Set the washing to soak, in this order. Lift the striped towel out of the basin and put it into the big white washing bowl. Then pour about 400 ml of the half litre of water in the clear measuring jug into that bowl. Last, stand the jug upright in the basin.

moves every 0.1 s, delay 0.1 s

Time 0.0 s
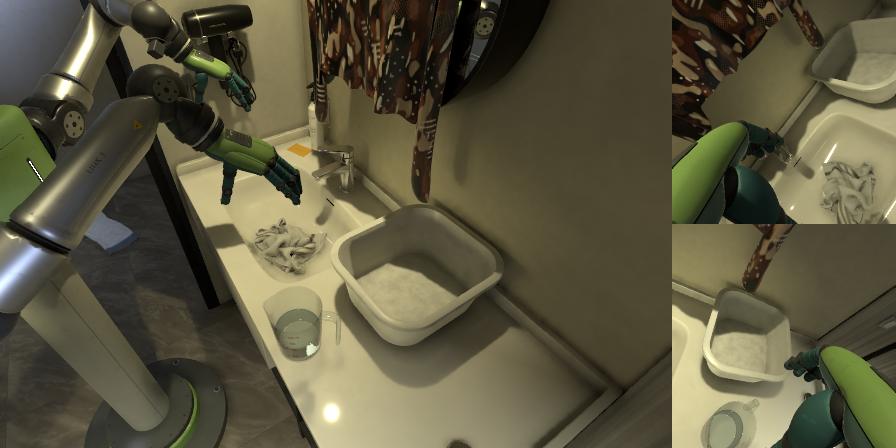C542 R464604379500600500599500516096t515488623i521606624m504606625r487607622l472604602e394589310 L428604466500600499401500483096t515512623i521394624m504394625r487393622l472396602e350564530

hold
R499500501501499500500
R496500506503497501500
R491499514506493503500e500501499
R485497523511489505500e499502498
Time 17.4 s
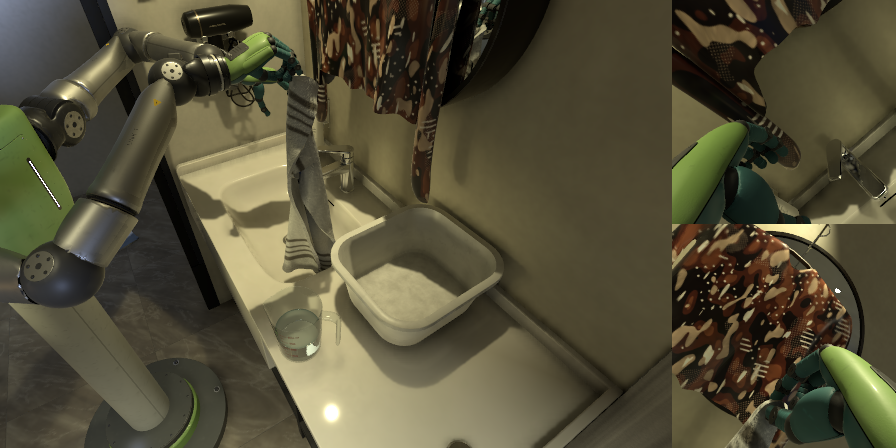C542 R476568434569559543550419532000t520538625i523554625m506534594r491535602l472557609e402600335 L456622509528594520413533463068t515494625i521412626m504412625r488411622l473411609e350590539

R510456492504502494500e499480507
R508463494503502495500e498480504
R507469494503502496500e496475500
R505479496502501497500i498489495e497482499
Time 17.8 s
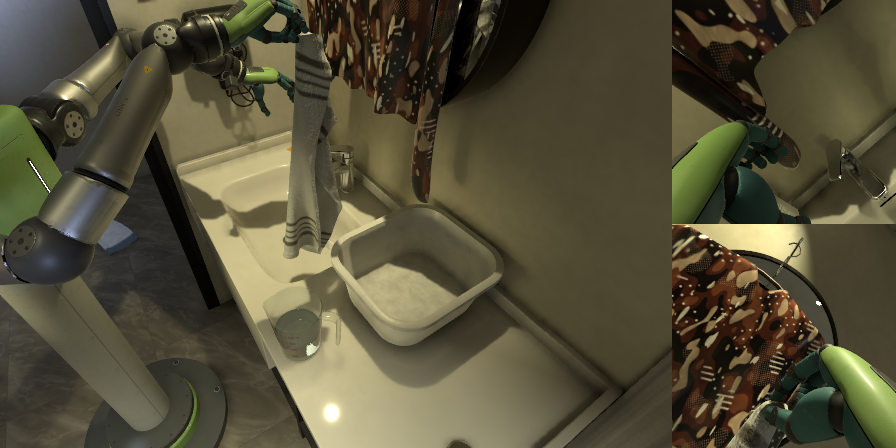C542 R480551431574552543545415526000t520537625i523553624m506534594r491535602l472557609e401589337 L456622509528594520413533463068t515494625i521412626m504412625r488411622l473411609e350590539

R503487497501501498500e498492500
R501494499e499497501
hold
hold
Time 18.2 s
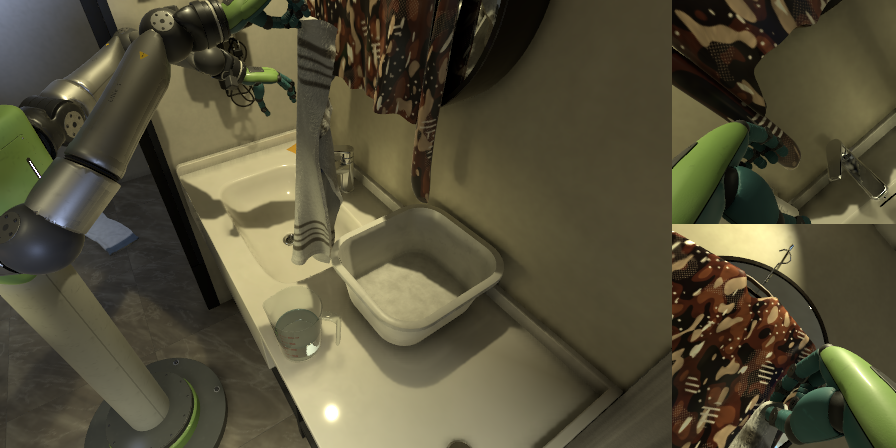C542 R481547430575550543543414526000t520537625i522553624m506534594r491535602l472557609e400587337 L456622509528594520413533463068t515494625i521412626m504412625r488411622l473411609e350590539

R500500500
hold
hold
hold
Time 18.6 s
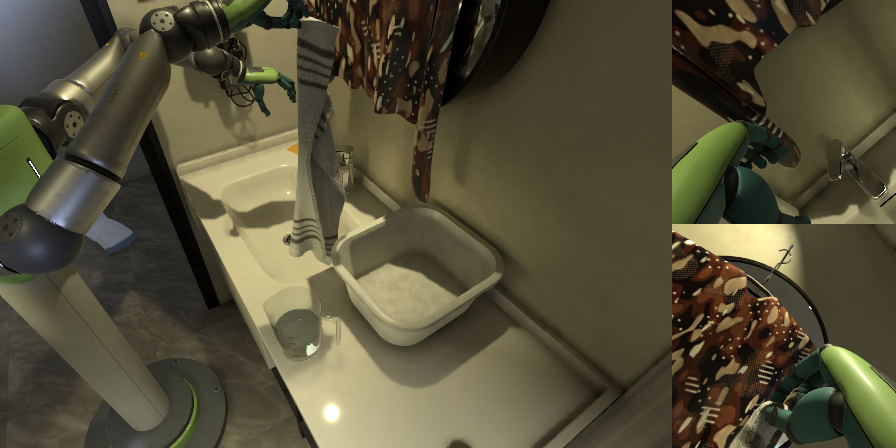C542 R481547430575550543543414525000t520537625i522553624m506534594r491535602l472557609e400587337 L456622509528594520413533463068t515494625i521412626m504412625r488411622l473411609e350590539

hold
hold
hold
hold
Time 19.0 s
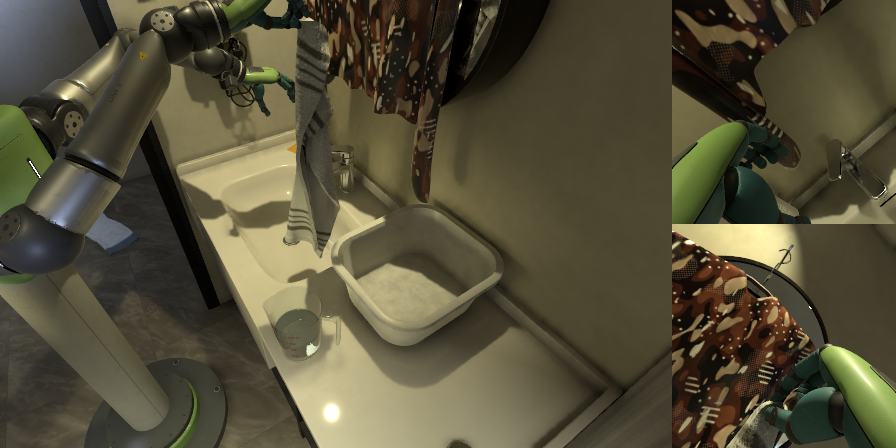C542 R481547430575550543543414525000t520537625i522553624m506534594r491535602l472557609e400587337 L456622509528594520413533463068t515494625i521412626m504412625r488411622l473411609e350590539

hold
hold
hold
hold
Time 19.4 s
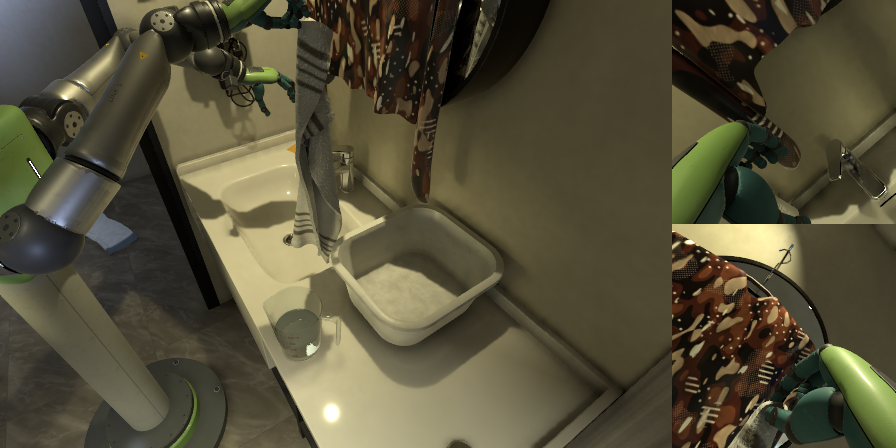C542 R481547430575550543543414525000t520537625i522553624m506534594r491535602l472557609e400587337 L456622509528594520413533463068t515494625i521412626m504412625r488411622l473411609e350590539

hold
hold
hold
hold
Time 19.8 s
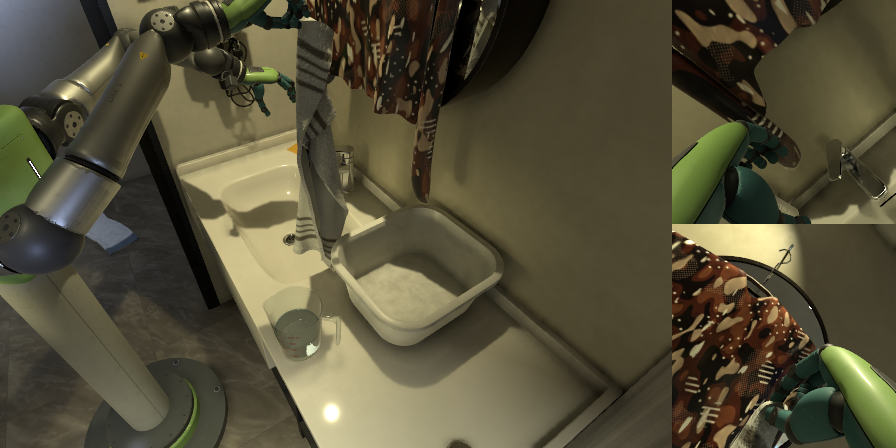C542 R481547430575550543543414525000t520537625i522553624m506534594r491535602l472557609e400587337 L456622509528594520413533463068t515494625i521412626m504412625r488411622l473411609e350590539

hold
hold
hold
hold
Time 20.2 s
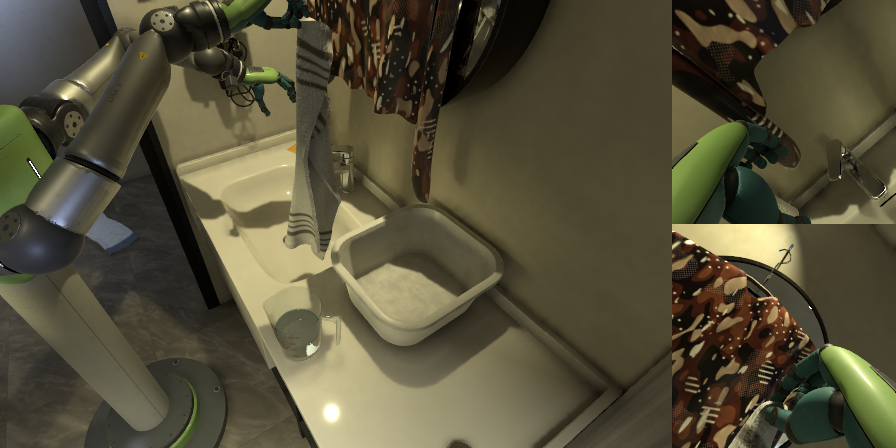C542 R481547430575550543543414525000t520537625i522553624m506534594r491535602l472557609e400587337 L456622509528594520413533463068t515494625i521412626m504412625r488411622l473411609e350590539

hold
hold
hold
hold
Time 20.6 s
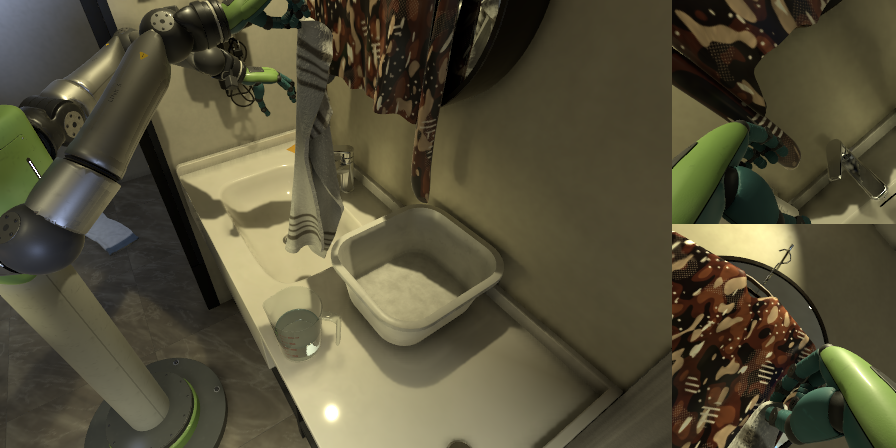C542 R481547430575550543543414525000t520537625i522553624m506534594r491535602l472557609e400587337 L456622509528594520413533463068t515494625i521412626m504412625r488411622l473411609e350590539

hold
hold
hold
hold
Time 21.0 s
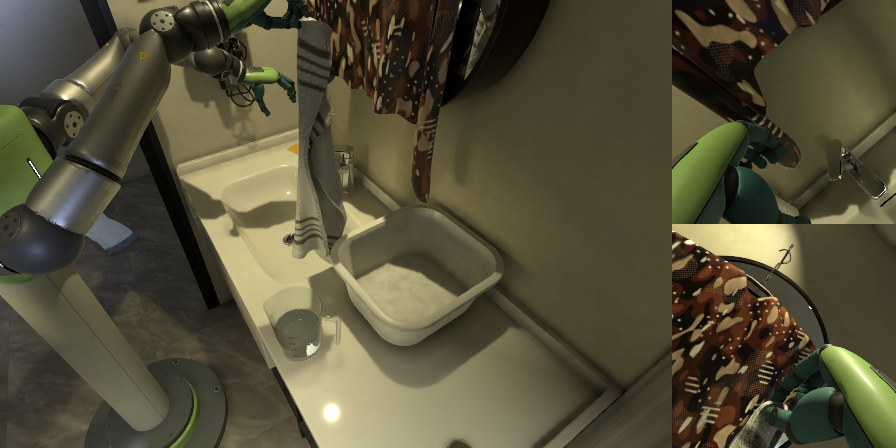C542 R481547430575550543543414525000t520537625i522553624m506534594r491535602l472557609e400587337 L456622509528594520413533463068t515494625i521412626m504412625r488411622l473411609e350590539

hold
hold
hold
hold
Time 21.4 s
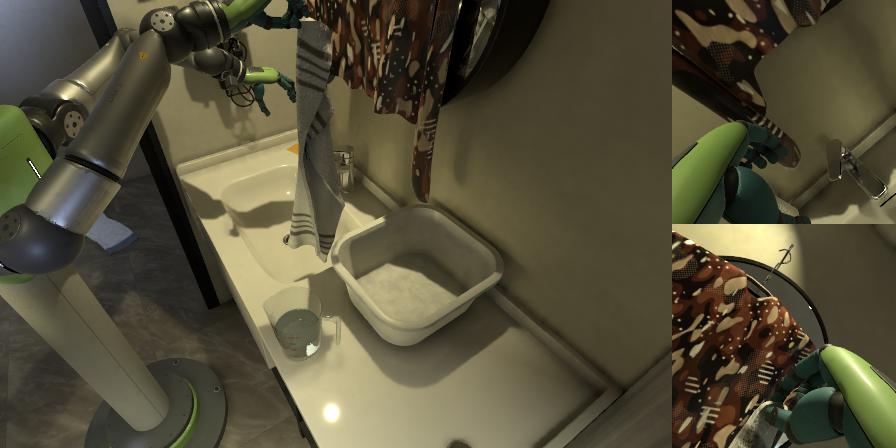C542 R481547430575550543543414525000t520537625i522553624m506534594r491535602l472557609e400587337 L456622509528594520413533463068t515494625i521412626m504412625r488411622l473411609e350590539

hold
hold
hold
hold
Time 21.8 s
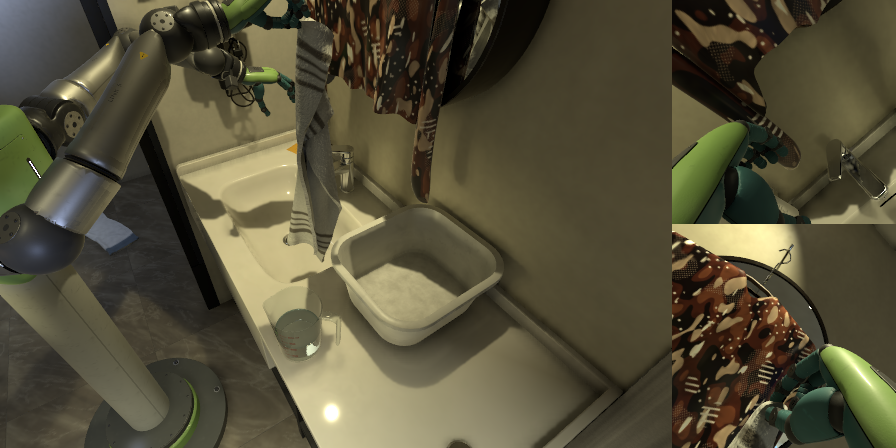C542 R481547430575550543543414525000t520537625i522553624m506534594r491535602l472557609e400587337 L456622509528594520413533463068t515494625i521412626m504412625r488411622l473411609e350590539

hold
hold
hold
hold
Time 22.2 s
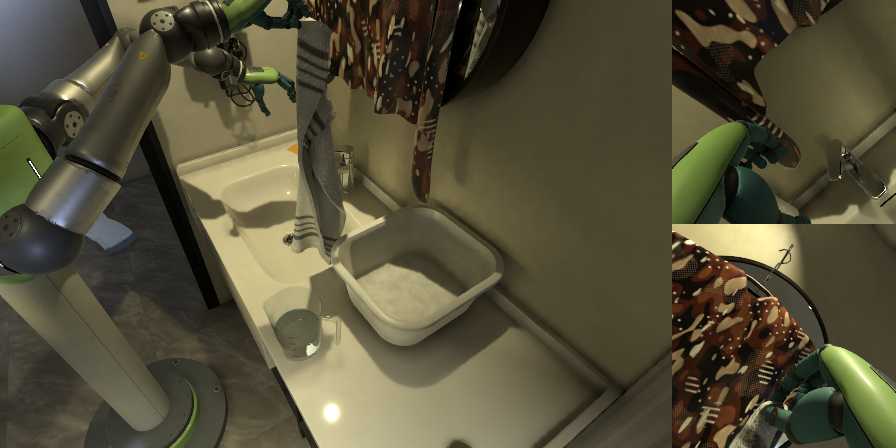C542 R481547430575550543543414525000t520537625i522553624m506534594r491535602l472557609e400587337 L456622509528594520413533463068t515494625i521412626m504412625r488411622l473411609e350590539

hold
hold
hold
hold
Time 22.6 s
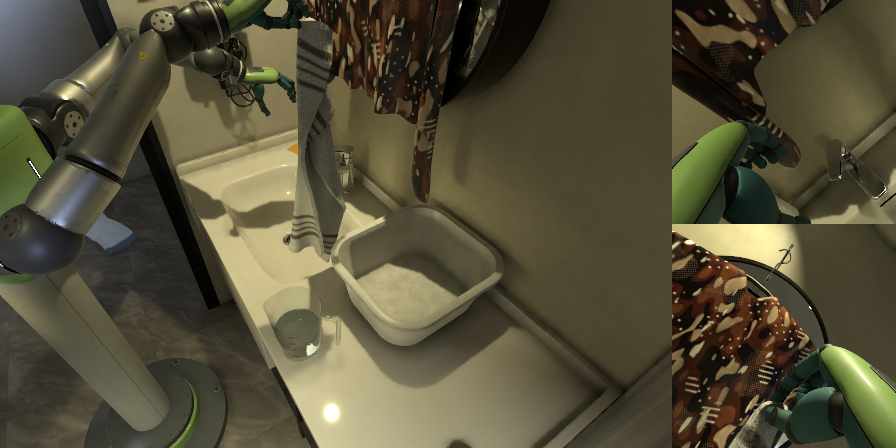C542 R481547430575550543543414525000t520537625i522553624m506534594r491535602l472557609e400587337 L456622509528594520413533463068t515494625i521412626m504412625r488411622l473411609e350590539

hold
hold
hold
hold
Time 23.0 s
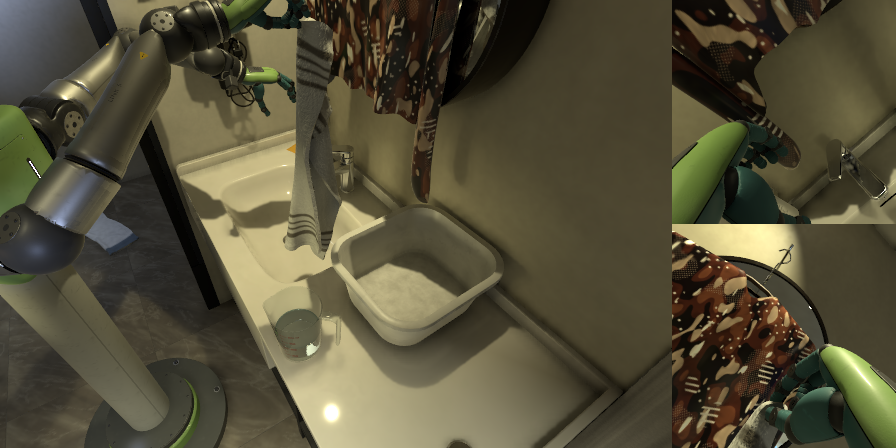C542 R481547430575550543543414525000t520537625i522553624m506534594r491535602l472557609e400587337 L456622509528594520413533463068t515494625i521412626m504412625r488411622l473411609e350590539

hold
hold
hold
hold
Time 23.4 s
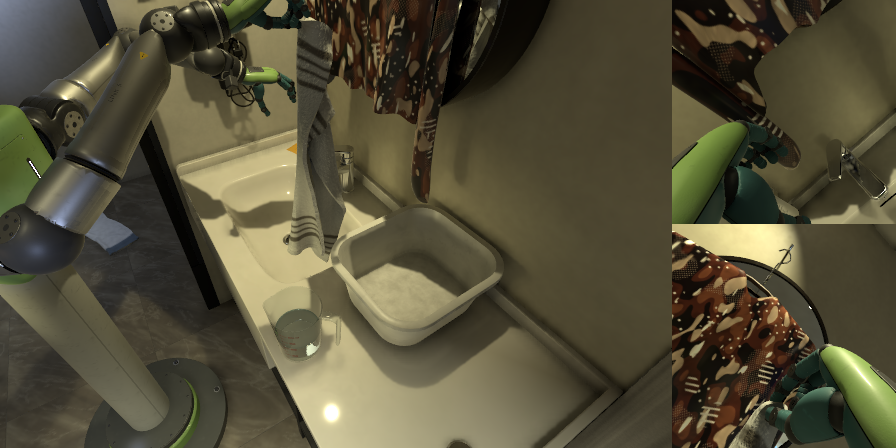C542 R481547430575550543543414525000t520537625i522553624m506534594r491535602l472557609e400587337 L456622509528594520413533463068t515494625i521412626m504412625r488411622l473411609e350590539

hold
hold
hold
hold
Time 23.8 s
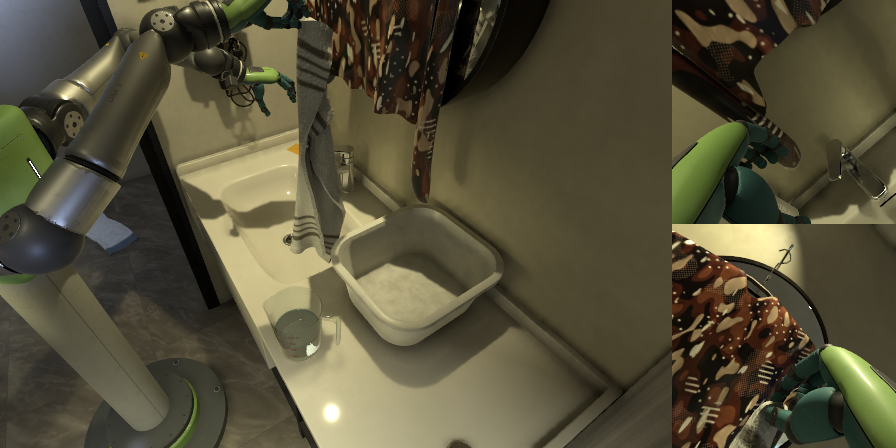C542 R481547430575550543543414525000t520537625i522553624m506534594r491535602l472557609e400587337 L456622509528594520413533463068t515494625i521412626m504412625r488411622l473411609e350590539

hold
hold
hold
hold
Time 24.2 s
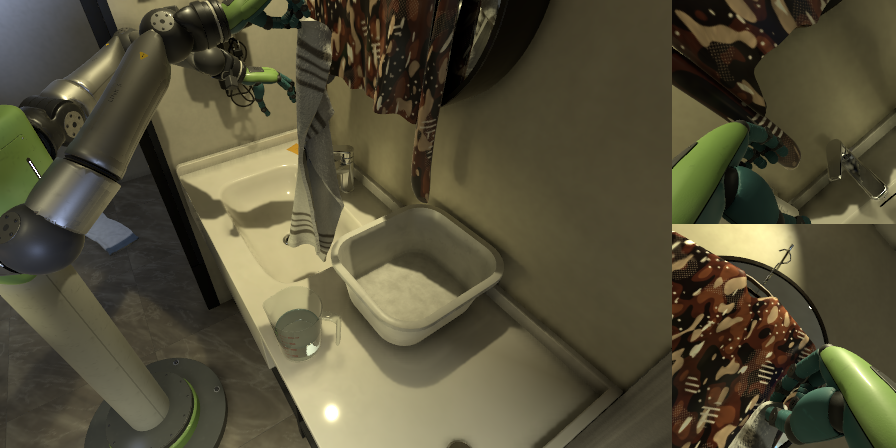C542 R481547430575550543543414525000t520537625i522553624m506534594r491535602l472557609e400587337 L456622509528594520413533463068t515494625i521412626m504412625r488411622l473411609e350590539

hold
hold
hold
hold
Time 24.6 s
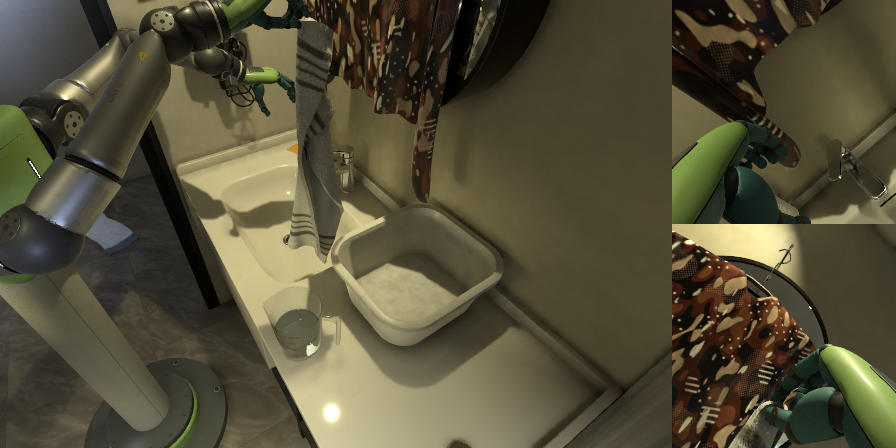C542 R481547430575550543543414525000t520537625i522553624m506534594r491535602l472557609e400587337 L456622509528594520413533463068t515494625i521412626m504412625r488411622l473411609e350590539

hold
hold
hold
hold
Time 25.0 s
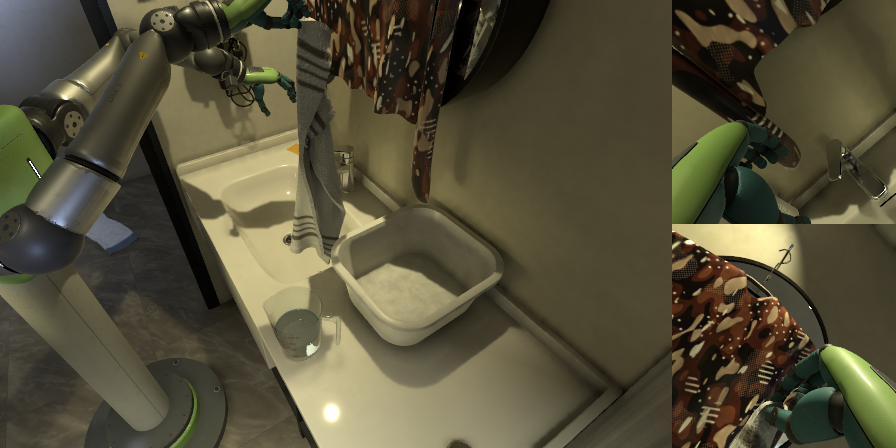C542 R481547430575550543543414525000t520537625i522553624m506534594r491535602l472557609e400587337 L456622509528594520413533463068t515494625i521412626m504412625r488411622l473411609e350590539

hold
hold
hold
hold
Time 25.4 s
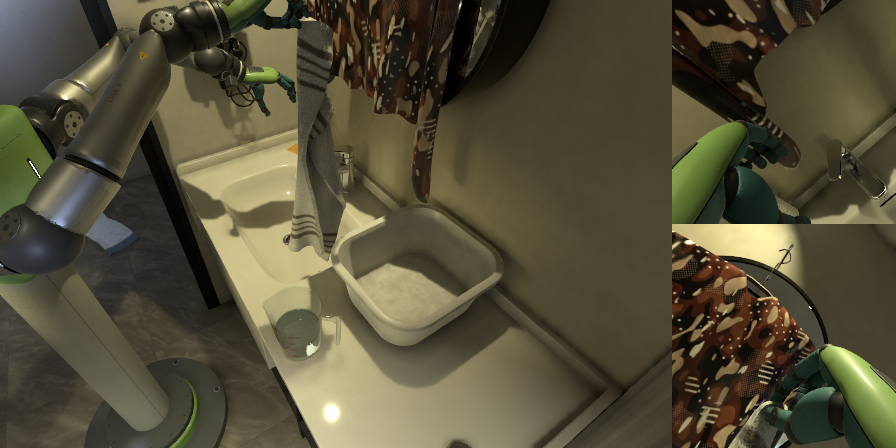C542 R481547430575550543543414525000t520537625i522553624m506534594r491535602l472557609e400587337 L456622509528594520413533463068t515494625i521412626m504412625r488411622l473411609e350590539

hold
hold
hold
hold
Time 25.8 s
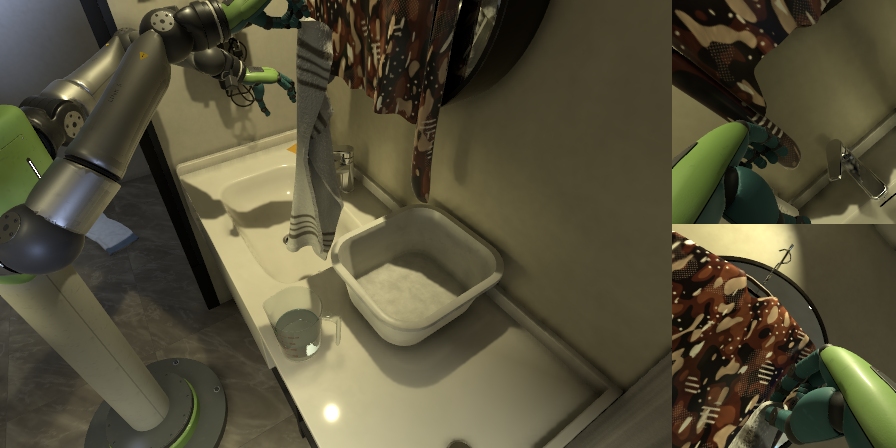C542 R481547430575550543543414525000t520537625i522553624m506534594r491535602l472557609e400587337 L456622509528594520413533463068t515494625i521412626m504412625r488411622l473411609e350590539

hold
hold
hold
R500495498501501498500
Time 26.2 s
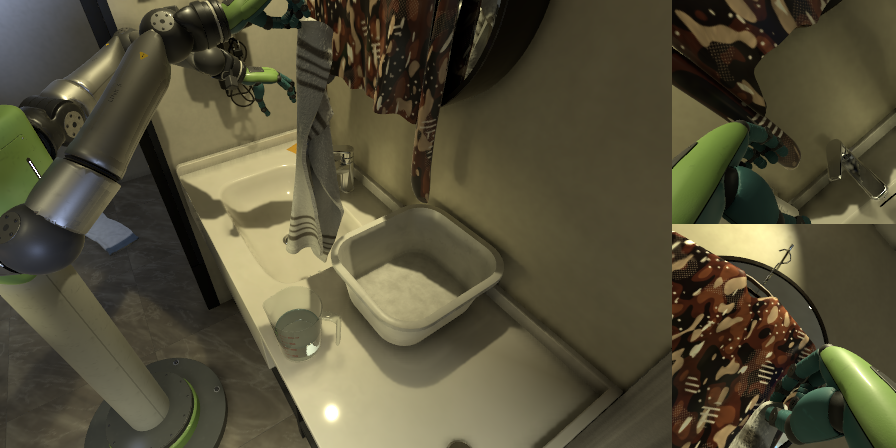C542 R481547430575550543543414525000t520537625i522553624m506534594r491535602l472557609e400587337 L456622509528594520413533463068t515494625i521412626m504412625r488411622l473411609e350590539

R501488496502502496500
R501479493504502493500
R502470491505503490500e498492499
R503462488506505487500e497488500
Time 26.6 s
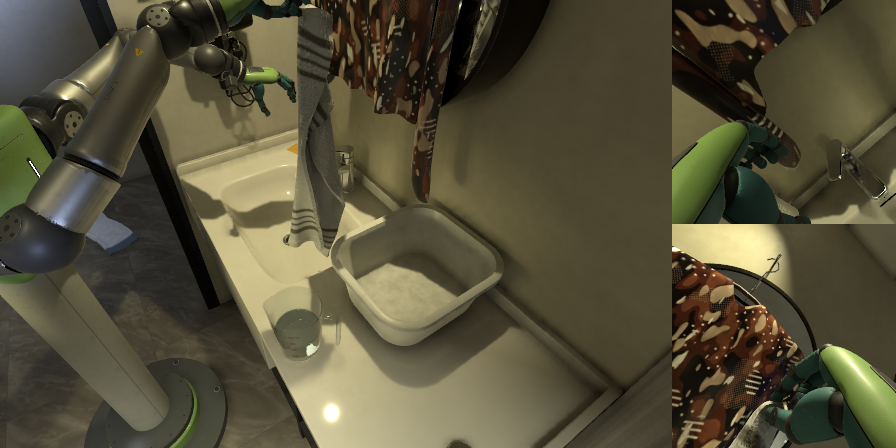C542 R483536427583538542533407518000t520537625i522553624m506534594r491535602l472557609e400586337 L456622509528594520413533463068t515494625i521412626m504412625r488411622l473411609e350590539

R503457486507506485500e497487502
R505460485507506486500e497488502
R507462482506506487500e496486502
R508468480505505489500e497488501
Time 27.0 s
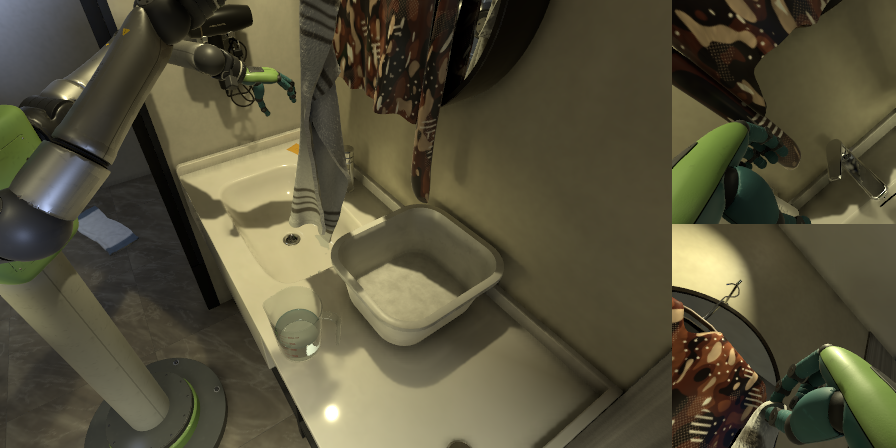C542 R485518419591517537515401507000t520537625i522553624m506534594r491535602l472557609e398579338 L456622509528594520413533463068t515494625i521412626m504412625r488411622l473411609e350590539

R510474478504505491500e497490499
R512477476503506492500e498493501
R512478475503506493500e498493502
R514480478503506494500e496489505
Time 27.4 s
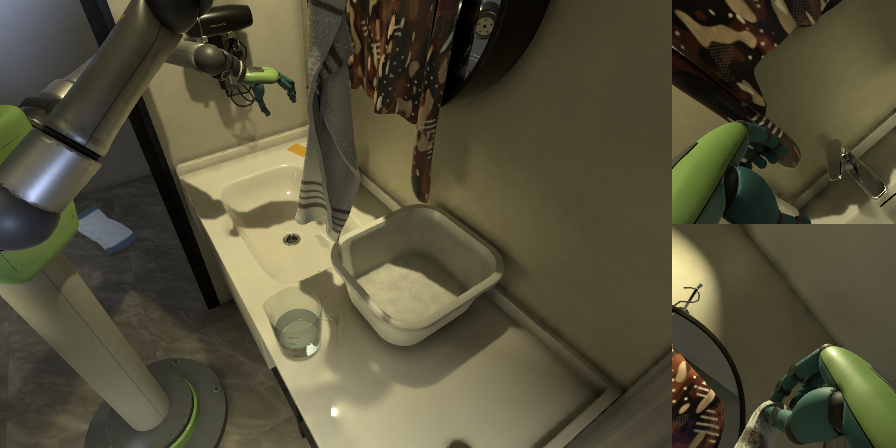C542 R491508408595505530504400502000t520537625i522553624m506534594r491535602l472557609e397575338 L456622509528594520413533463068t515494625i521412626m504412625r488411622l473411609e350590539

R518483482502505495500e495486510
R523489489501504497500e495485519
R527498494501503499500e495487528
R529512500500502502500e496494530
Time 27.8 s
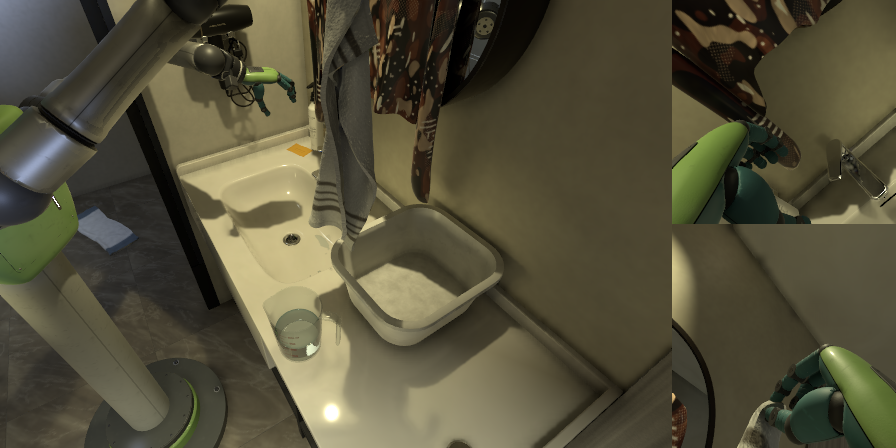C542 R500504404597501525501400501000t520537625i522553624m506534594r491535602l472557609e395569346 L456622509528594520413533463068t515494625i521412626m504412625r488411622l473411609e350590539

R528525504499501504500e498500529
R524535505499501505500e501506518
R521540503499501505500e504511508
R519543502499501506500
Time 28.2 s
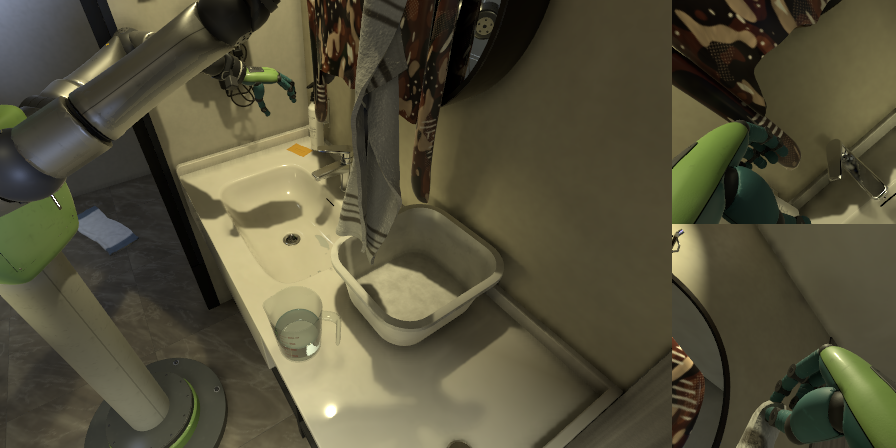C542 R511518405597508523508400503000t520537625i522553624m506534594r491535602l472557609e395572354 L456622509528594520413533463068t515494625i521412626m504412625r488411622l473411609e350590539

R518544502499501506500
R517544503499500506500
R516545502499500507500i498490495
R514544500499501506500
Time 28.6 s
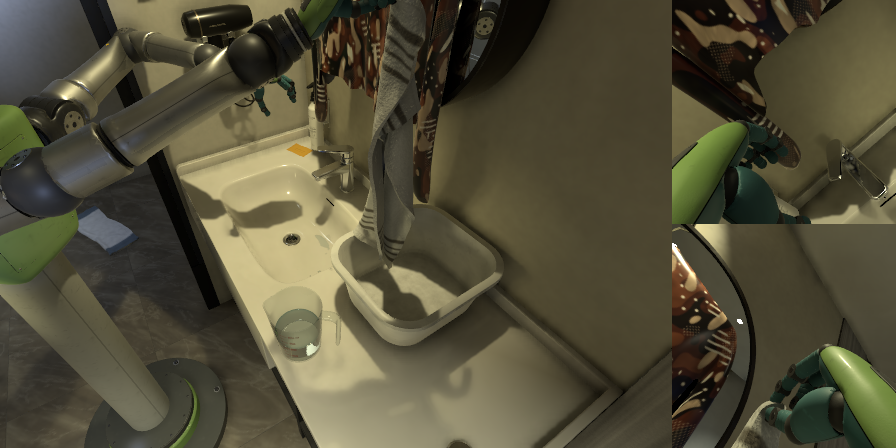C542 R519538406596518523518402504000t520537625i522552624m506534594r491535602l472557609e398580355 L456622509528594520413533463068t515494625i521412626m504412625r488411622l473411609e350590539

R513545500498501506500
R513546500498501506500
R512545499499500506500e503515500
R510539499499500506500
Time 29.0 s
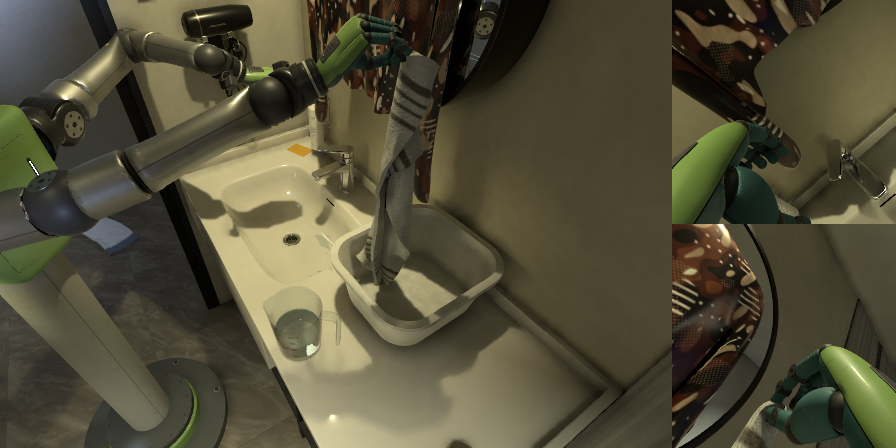C542 R524559406594527521526404506000t519537625i522552624m506534594r491535602l472557609e400588355 L456622509528594520413533463068t515494625i521412626m504412625r488411622l473411609e350590539

R508533498499501505500
R506525500
R504514500500500502500
R501506500
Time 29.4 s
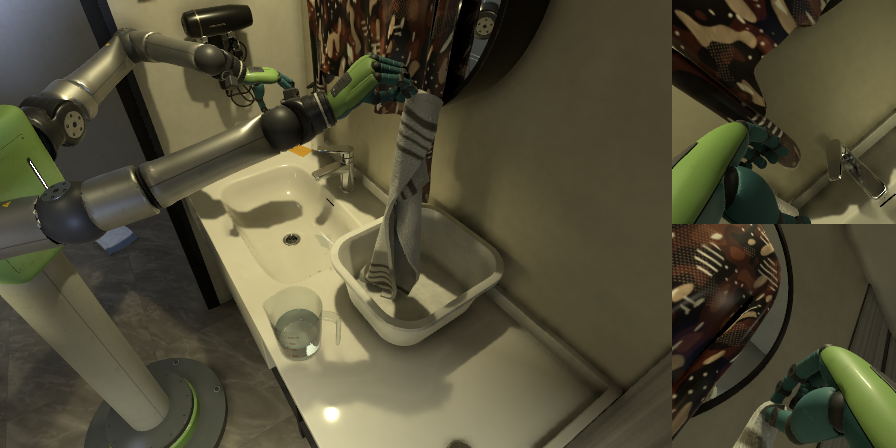C542 R527571406592532520532405507000t519537625i522552624m506534594r491535602l472557609e401592356 L456622509528594520413533463068t515494625i521412626m504412625r488411622l473411609e350590539

R500501500
hold
hold
hold
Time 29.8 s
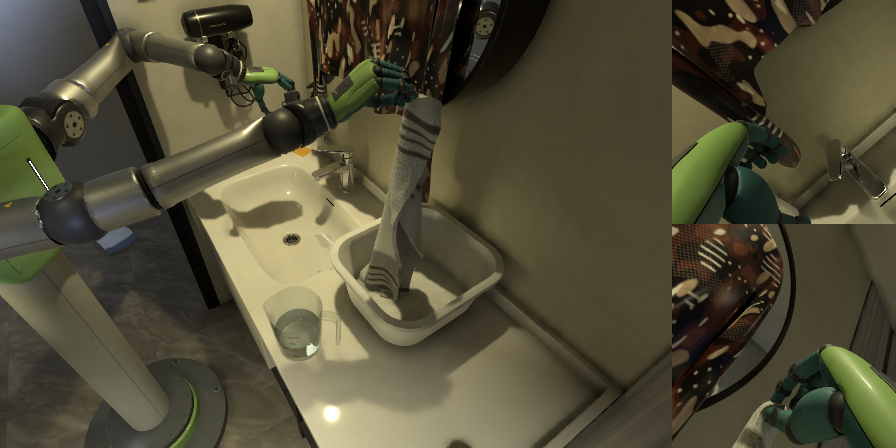C542 R527571406592533520532405507000t519537625i522552624m506534594r491535602l472557609e401593356 L456622509528594520413533463068t515494625i521412626m504412625r488411622l473411609e350590539

hold
hold
hold
hold
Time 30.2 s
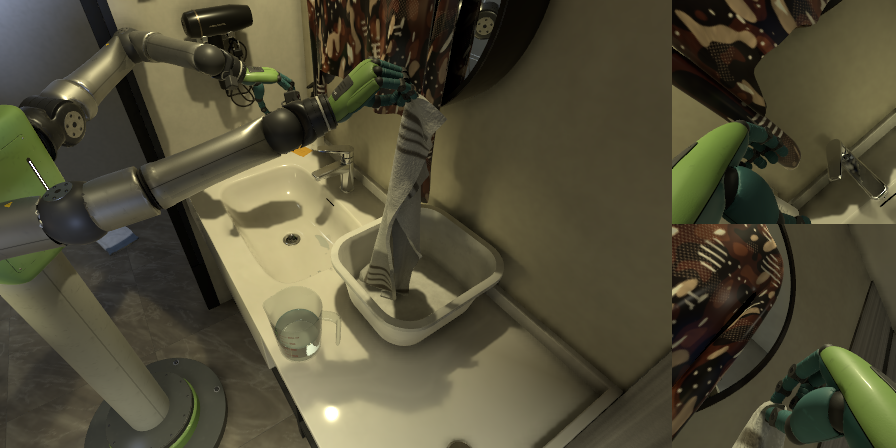C542 R527571406592533520532405507000t519537625i522552624m506534594r491535602l472557609e401593356 L456622509528594520413533463068t515494625i521412626m504412625r488411622l473411609e350590539

hold
hold
hold
hold
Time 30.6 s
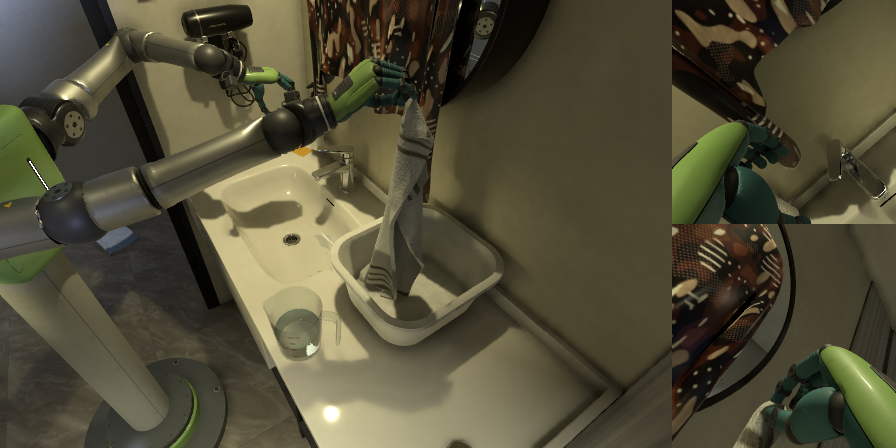C542 R527571406592533520532405507000t519537625i522552624m506534594r491535602l472557609e401592356 L456622509528594520413533463068t515494625i521412626m504412625r488411622l473411609e350590539

hold
hold
hold
hold
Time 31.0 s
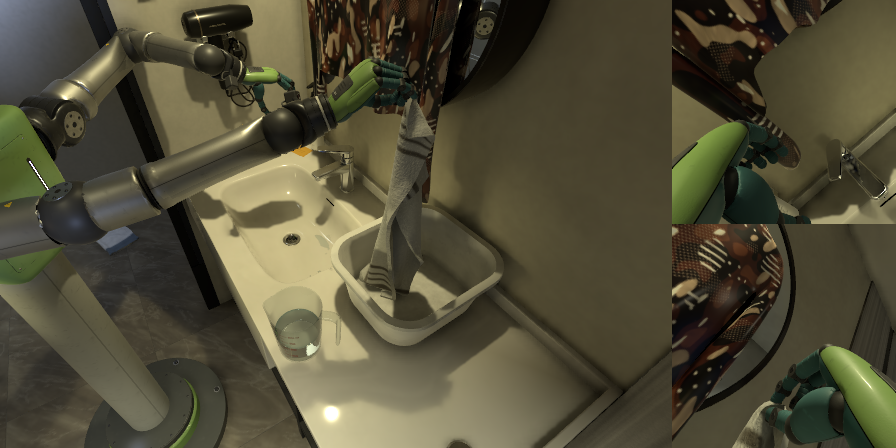C542 R527571406592533520532405507000t519537625i522552624m506534594r491535602l472557609e401592356 L456622509528594520413533463068t515494625i521412626m504412625r488411622l473411609e350590539

hold
hold
hold
hold
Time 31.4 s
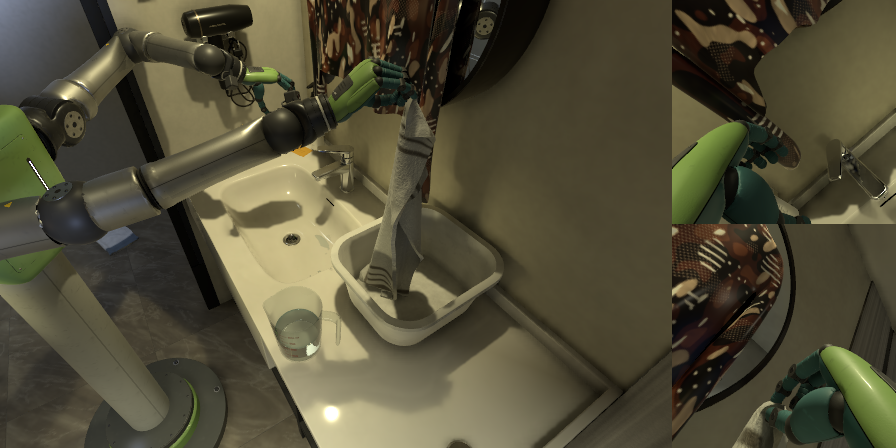C542 R527571406592533520532405507000t519537625i522552624m506534594r491535602l472557609e401592356 L456622509528594520413533463068t515494625i521412626m504412625r488411622l473411609e350590539

hold
hold
hold
hold
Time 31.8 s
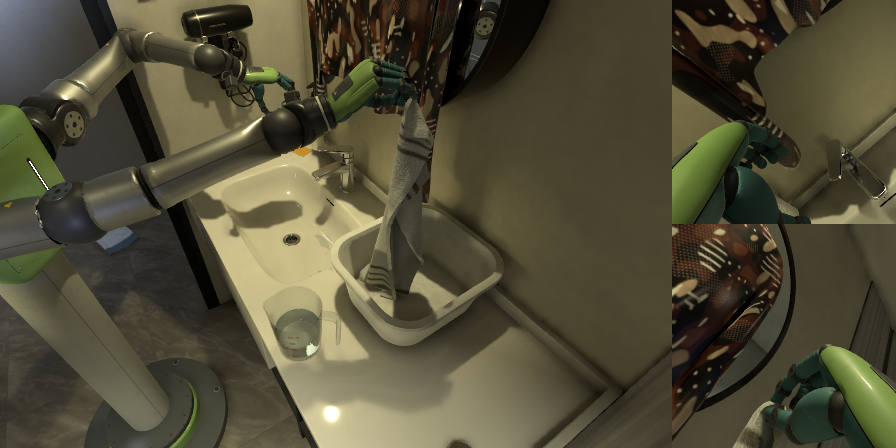C542 R527571406592533520532405507000t519537625i522552624m506534594r491535602l472557609e401592356 L456622509528594520413533463068t515494625i521412626m504412625r488411622l473411609e350590539

hold
hold
hold
hold
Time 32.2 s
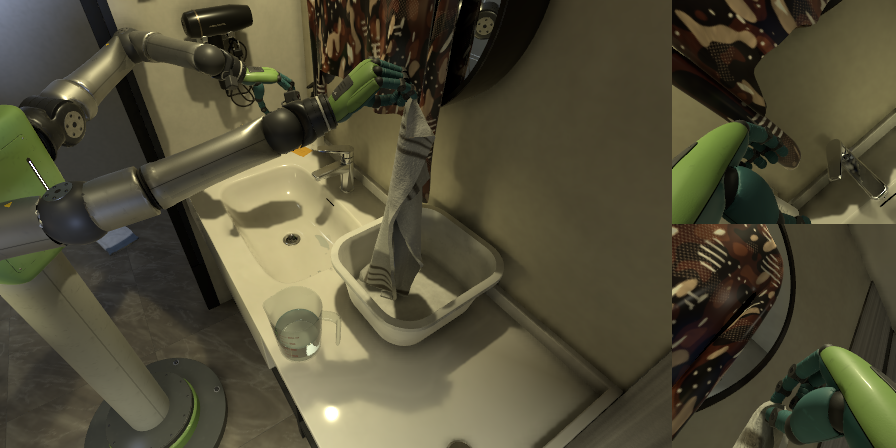C542 R527571406592533520532405507000t519537625i522552624m506534594r491535602l472557609e401592356 L456622509528594520413533463068t515494625i521412626m504412625r488411622l473411609e350590539

hold
hold
hold
hold
